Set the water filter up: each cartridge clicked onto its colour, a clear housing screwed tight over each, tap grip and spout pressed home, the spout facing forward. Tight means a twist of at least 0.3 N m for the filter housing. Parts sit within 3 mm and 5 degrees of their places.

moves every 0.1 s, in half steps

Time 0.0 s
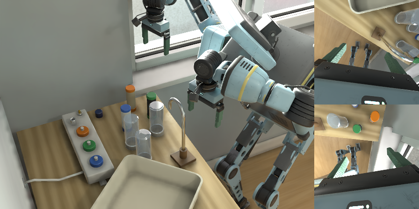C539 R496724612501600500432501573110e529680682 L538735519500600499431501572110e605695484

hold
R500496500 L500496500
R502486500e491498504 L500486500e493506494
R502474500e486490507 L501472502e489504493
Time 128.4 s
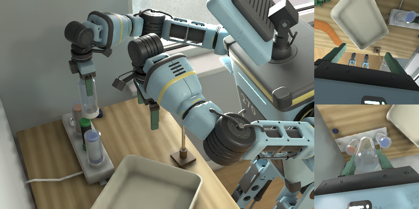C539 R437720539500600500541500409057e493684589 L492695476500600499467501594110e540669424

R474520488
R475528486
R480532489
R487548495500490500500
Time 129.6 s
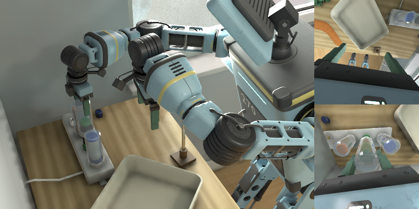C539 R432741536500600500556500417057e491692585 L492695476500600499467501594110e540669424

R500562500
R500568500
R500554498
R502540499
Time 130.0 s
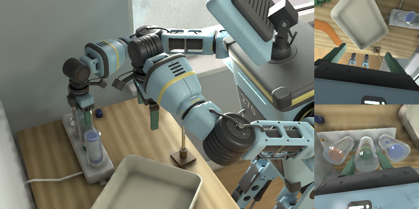C539 R432754536500600500556500417057e491699585 L492695476500600499467501594110e540669424

R500528500
R500522500
R500520500
R500512500
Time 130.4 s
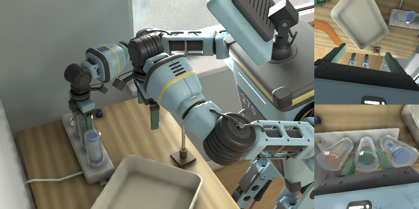C539 R432759536500600500556500417057e491701585 L492695476500600499467501594110e540669424

hold
R501510496
hold
R501510496500506500500
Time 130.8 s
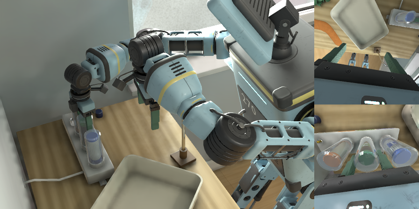C539 R432759536500600500556500417057e491702585 L492695476500600499467501594110e540669424

R499510498500544500500e500498498
R499508498500588500500e500498498
R498508500500608500500e500504500
R498508500500610500500e500506500
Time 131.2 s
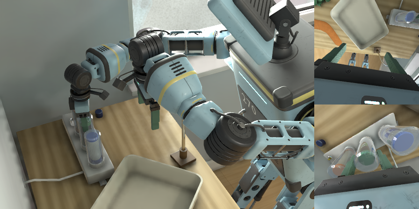C539 R432759536500600500505500400057e491701585 L492695476500600499467501594110e540669424

R498508500500610500500e500504500
R500508500500610500500e500504500
R500508500500612500500e500506500
R500508500500612500500e502506500
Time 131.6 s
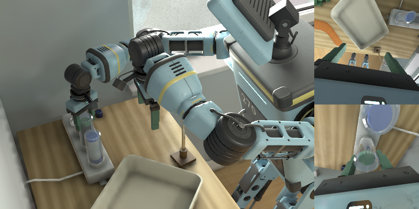C539 R432759537500600500430500429057e491702585 L492695476500600499467501594110e540669424

R500506500500612500500e500506500
R500506500500612500500
R500506500500612500500
R500506500500612500500e501502502
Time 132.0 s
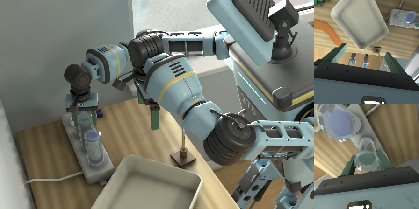C539 R432759537500600501400500505057e491703585 L492695476500600499467501594110e540669424

R500506500500610502500
R500506500500610502500
R499506498500612502500
R499506498500612502500e502502500
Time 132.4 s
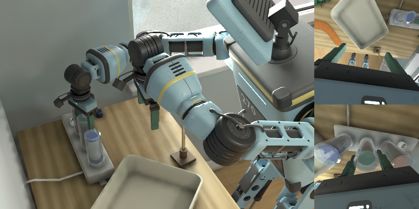C539 R432759537501600500436500577057e491704585 L492695476500600499467501594110e540669424

R498506500500612502500
R498504500500610502500
R498504500500610502500
R499504498500612502500e501502502
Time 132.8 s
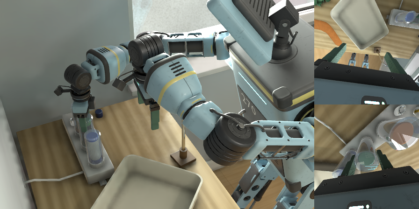C539 R432759536501600500514500599057e492704585 L492695476500600499467501594110e540669424

R499504498500612502500
R498504500500610502500
R498504500501612502500
R498504500501612502500e500502500
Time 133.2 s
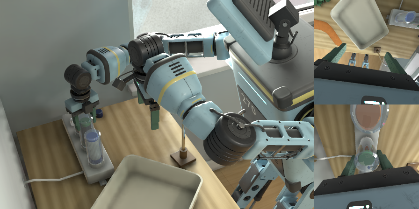C539 R432759536501600500583500556057e492705585 L492695476500600499467501594110e540668424

R498504500501610502500
R498504500502610500500
R498504500502610500500
R498502500502604500500e500502500
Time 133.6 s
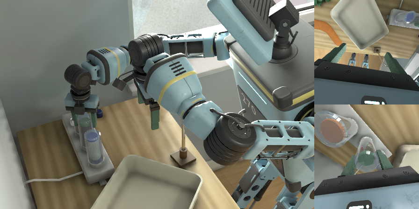C539 R432760536500600500597500476057e492706585 L492695476500600499467501594110e540668424

R498502500502572500500
R498504500502536500515
R498502500502514500500
hold
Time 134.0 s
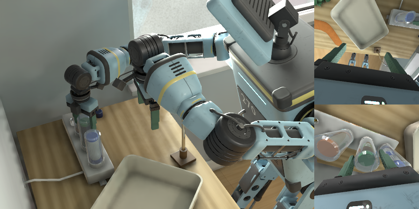C539 R432760536500600500583500444072e492706585 L492695476500600499467501594110e540669424

hold
R500500500500500500500
hold
hold
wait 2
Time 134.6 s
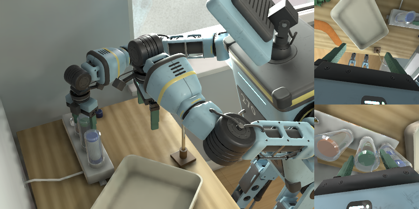C539 R431760536500600500582500443072e492706584 L492695476500600499467501594110e540669424

R502500500500454500500
R501500502500408500500
R501500502500392500500e501492504
R500500500500390500500
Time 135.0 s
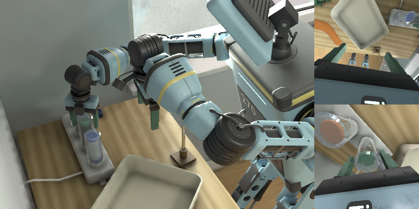C539 R432760536500600500600500494072e492706585 L492695476500600499467501594110e540669424

R500500500500390500500
R502504500500390500500
R500500500500390500500e500492502
R498500500502390500500
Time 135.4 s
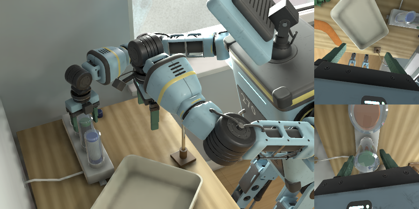C539 R432760536500600500571500570072e492705585 L492695476500600499467501594110e540668424

R500500500502390500500
R502502500500390498500
R500500502500390500500
R500500500500390500500e498492501
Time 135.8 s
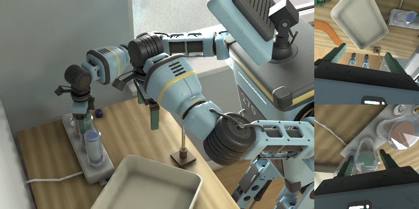C539 R432760536500600500496500600072e492705585 L492695476500600499467501594110e540668424

R500500500502392500500
R500498500500392500500
R500500500500390500500
R500502500500390500500e500494500
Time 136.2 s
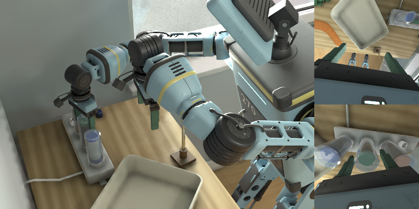C539 R432760536500600500424500565072e492704586 L492695476500600499467501594110e540669424

R500500500502390500500
R498498500502390500500
R500502500500390500500
R500500500500392500500e500494502
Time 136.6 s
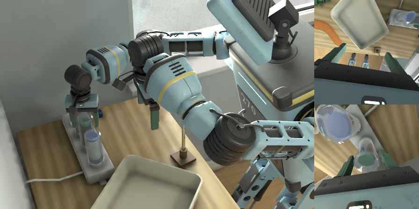C539 R432760536500600500401500487072e492703585 L492695476500600499467501594110e540669424

R500500500500390500500
R500500500500390500500
R500500500502390500500
R500500500502390500500
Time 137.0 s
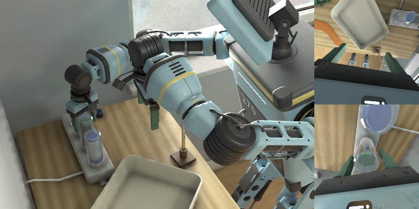C539 R432760536500600500443500418072e492702585 L492695476500600499467501594110e540669424

R500500498500390500500e500492500
R500500500500392500500
R500498502500390500500
R502502500500396500500
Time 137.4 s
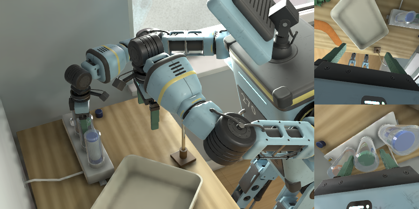C539 R432760536500600500523500403072e492702585 L492695476500600499467501594110e540668424

R500502500500430500500
R498500500500464500481
R500500500500486500500
hold
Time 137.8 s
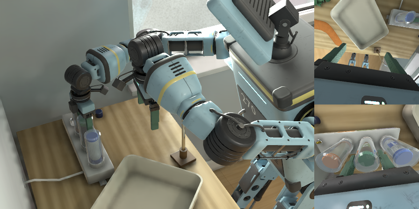C539 R432760536500600500555500417057e492702586 L492695476500600499467501594110e540668424

R500500500
R500500500500500500500
R500500500500500500494
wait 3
R500500500500546500500e498494500
R498502500500592500500
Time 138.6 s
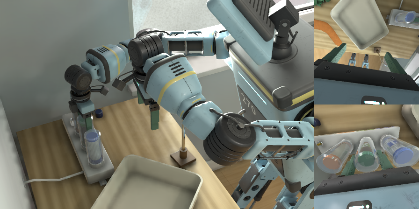C539 R432760536500600500543500410057e491702585 L492695476500600499467501594110e540669424

R498502500500608500500
R498502500500610500500
R498502500500610500500e500500500
R498502500500610500500
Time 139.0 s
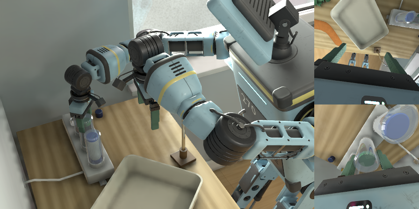C539 R432760536500600500463500407057e491702585 L492695476500600499467501594110e540669424

R498502500500610500500
R498502500500610500500
R498502500500610500500e502500500
R498502500500610502500
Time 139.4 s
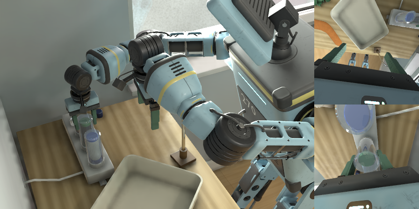C539 R432760537500600500406500465057e491703585 L492695476500600499467501594110e540669424

R498502500500610502500
R498502500500610502500e501502502
R498502500500610502500
R498502500500610502500
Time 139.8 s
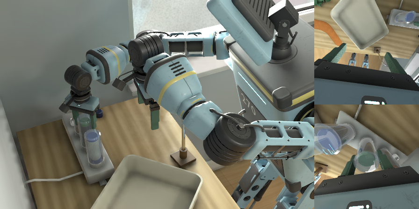C539 R432760537501600500411500546057e491703585 L492695476500600499467501594110e540669424

R498502500500608502500
R498502500500610502500e501500502
R498502500500610502500
R498502500500610502500
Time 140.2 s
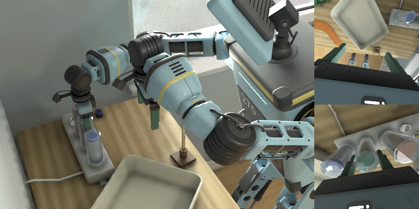C539 R432760536501600500474500596057e492704585 L492695476500600499467501594110e540668424

R498502500500610502500
R498502500500610502500e500500502
R498502500500610502500
R498502500500610502500
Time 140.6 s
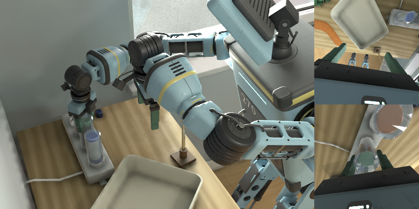C539 R432761536501600500554500584057e492705585 L492695476500600499467501594110e540668424

R498502500501610502500
R498502500502610500500e500502498
R498502500500610500500
R498502500500610500500
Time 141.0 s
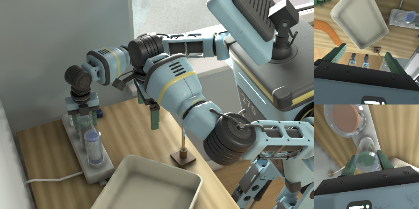C539 R432761536500600500599500517057e492706585 L492695476500600499467501594110e540669424

R498502500500610500500
R498502500500604500500e500500498
R498502500500572500500
R498502500500536500515
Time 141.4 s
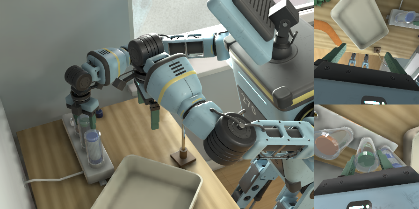C539 R432761536500600500586500448057e492707585 L492695476500600499467501594110e540668424

R498502500500514500500
hold
hold
hold
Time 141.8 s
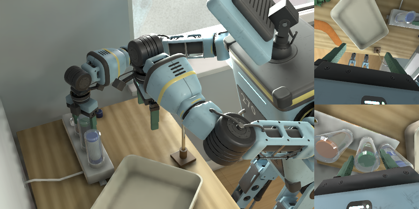C539 R432761536500600500582500443072e492707585 L492695476500600499467501594110e540668424

R502500500500454500500
R502502500502408500500
R501502502502392500500
R500500500500390500500e499492504
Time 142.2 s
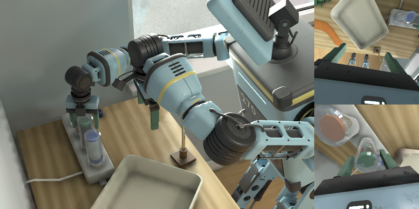C539 R432761536500600500600500504072e492707585 L492695476500600499467501594110e540668424

R500500500500390500500
R500500500500390500500
R500500500500390498500
R500500500500390498500e499490498
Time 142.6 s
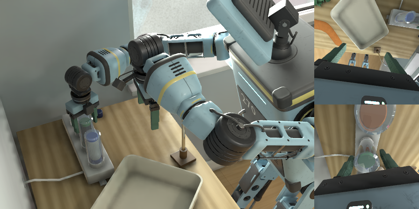C539 R432761536500600500563500577072e492706585 L492695476500600499467501594110e540669424

R500500500500390500500
R500498502500392502500
R500500500500392500500
R500500500502390500500
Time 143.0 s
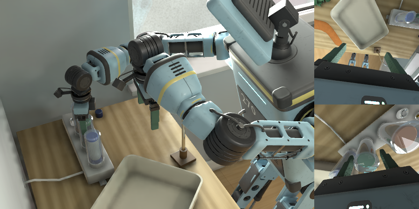C539 R432761536500600500486500599072e492705585 L492695476500600499467501594110e540669424

R500502498502390500500e499492498
R500500500500390500500
R498498500500392500500
R500502502500392500500
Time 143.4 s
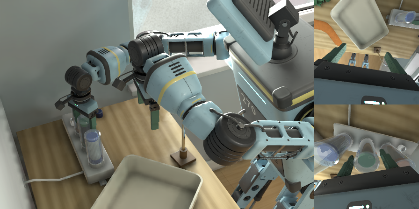C539 R432761536500600500417500556072e492704585 L492695476500600499467501594110e540668424

R500500500500390500500
R500500500502390500500e498492500
R500500500502390500500
R500498500500392500500
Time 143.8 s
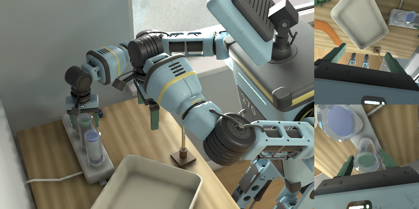C539 R432761536500600500403500477072e492703585 L492695476500600499467501594110e540669424

R500500500500390500500
R500502500500390500500e500494500
R500500498500390500500
R500498500502390500500
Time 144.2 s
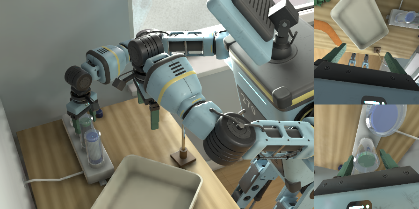C539 R432761536500600500452500412072e492702586 L492695476500600499467501594110e540668424

R500500500502392500500
R500500500500390500500
R500500500500390500500e500494502
R500500500500396500500
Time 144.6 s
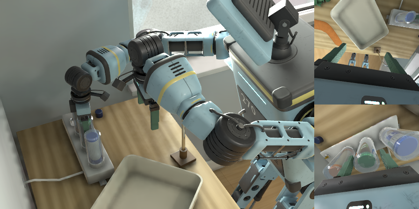C539 R432761536500600500532500405072e491702585 L492695476500600499467501594110e540669424

R500500500500428500500
R500500500500464500481
R500500500500486500500
hold
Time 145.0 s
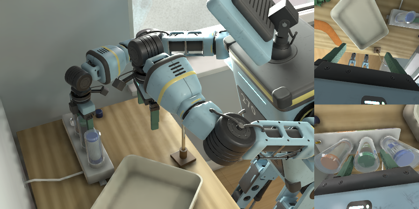C539 R432761536500600500555500417072e491702586 L492695476500600499467501594110e540669424

hold
hold
hold
hold
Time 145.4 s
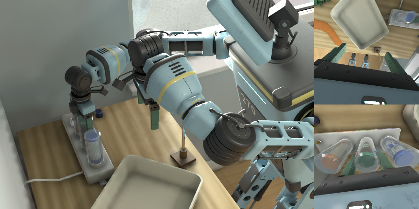C539 R432761536500600500555500417057e491702586 L492695476500600499467501594110e540669424

hold
hold
R500502500500546500494
R500502500500592500500e500498498
R498504500500610500500
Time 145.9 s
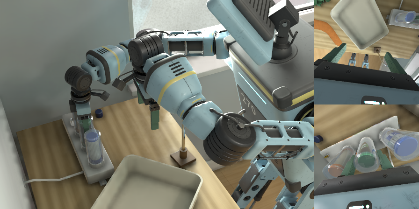C539 R432761536500600500514500401057e491702585 L492695476500600499467501594110e540668424

R498504500500610500500
R500504500500608500500
R500504500500608500500e500500502
R500504500498610500500
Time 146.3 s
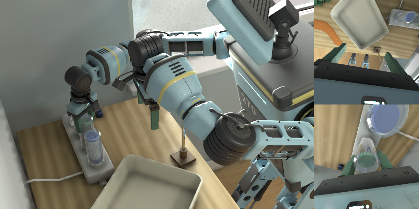C539 R432761537500600501436501423057e491703585 L492695476500600499467501594110e540669424

R498504500500610502500
R498504500500610502500
R498504500500610502500e501502502
R498504500500610502500
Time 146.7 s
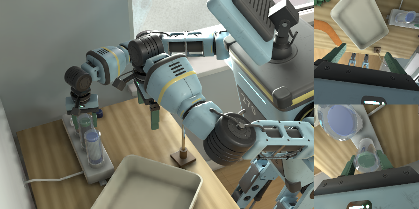C539 R432761537501600500400501495057e491703585 L492695476500600499467501594110e540669424

R498504500500610502500
R498504500500610502500
R498504500500610502500e501500504
R498504500500610502500
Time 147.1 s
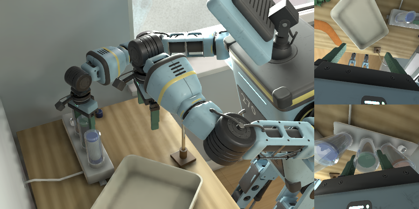C539 R432761536501600500429501571057e492704585 L492695476500600499467501594110e540669424

R498504500500610502500
R498502500500608502500
R498502500500610502500e501502502
R498502500501610502500
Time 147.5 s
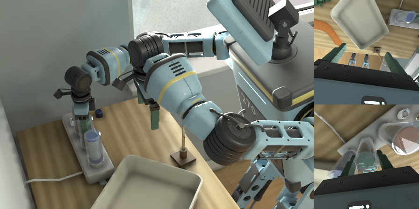C539 R432762536501600500505500600057e492705585 L492695476500600499467501594110e540669424

R498502500501610502500
R498502500501610502500
R498502500502610500500e500500500
R498502500502608500500
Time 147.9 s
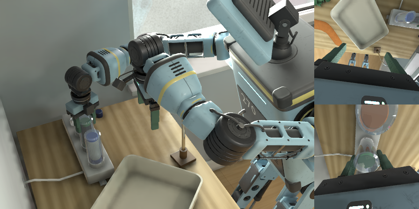C539 R432762536500600500577500564057e492706585 L492695476500600499467501594110e540669424

R498502500502610500500
R498502500502610500500
R498502500500610500500e500500498
R498502500500610500500
